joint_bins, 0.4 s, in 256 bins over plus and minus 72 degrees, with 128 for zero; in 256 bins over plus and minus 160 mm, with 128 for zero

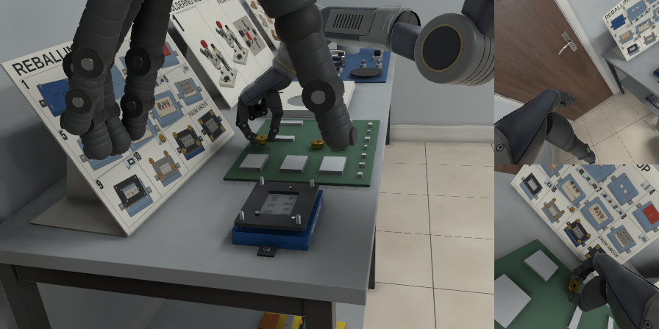R joints 4 27 38 67 14 -66 -56, 543 -367 31, 0 0 -100, 98 18 0, 16, tips 15 30 124, 24 62 125, 6 61 125, -10 40 59, -22 40 53. L joints -36 76 81 135 -47 -107 -85, 362 289 303, 0 0 -100, -100 0 0, 96, tips 15 12 123, 21 -106 124, 4 -106 125, -13 -107 122, -28 -104 102. Torso joints 640. Base. Camera 272 521 390, 30 -86 -41, -95 -29 -9

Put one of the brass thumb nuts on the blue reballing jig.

122 123 124 149 133 108 128 3 128 130 128 127 127 127 128 127 128 128 129 127 127 130 126 128 128 128 128 128 128 128 255 128 128 128 128 128 128 128 128 128 128 128 128 128 128 128 128 128 128 128
